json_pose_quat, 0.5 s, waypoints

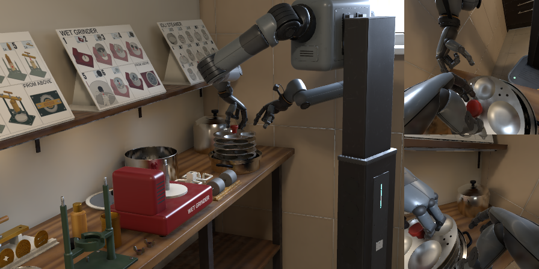R 451 -76 978, 18 54 -82, 91 -41 -7, 41, tips 18 3 123, 27 87 125, 6 35 76, -13 40 67. L 494 49 990, 6 21 -98, 23 95 22, 46, tips 17 -15 124, 26 -78 125, 6 -79 124, -13 -40 67. Base. Camera -1095 1672 1473, 72 -65 -22, -68 -74 -4
{"right": {"position": [0.451, -0.076, 0.978], "rotation": [0.189, -0.806, -0.511, -0.231], "gripper": 0.041, "thumb": [0.018, 0.003, 0.123], "index": [0.027, 0.087, 0.125], "middle": [0.006, 0.035, 0.076], "ring": [-0.013, 0.040, 0.067]}, "left": {"position": [0.494, 0.049, 0.990], "rotation": [0.017, 0.116, 0.987, 0.107], "gripper": 0.046, "thumb": [0.017, -0.015, 0.124], "index": [0.026, -0.078, 0.125], "middle": [0.006, -0.079, 0.124], "ring": [-0.013, -0.040, 0.067]}, "base": [0.000, 0.000, 0.000]}

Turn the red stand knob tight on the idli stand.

{"right": {"position": [0.451, -0.076, 0.979], "index": [0.026, 0.087, 0.125]}, "left": {"position": [0.495, 0.049, 0.990], "rotation": [-0.029, -0.349, 0.931, 0.098], "thumb": [0.017, -0.016, 0.124], "index": [0.027, -0.078, 0.124]}}
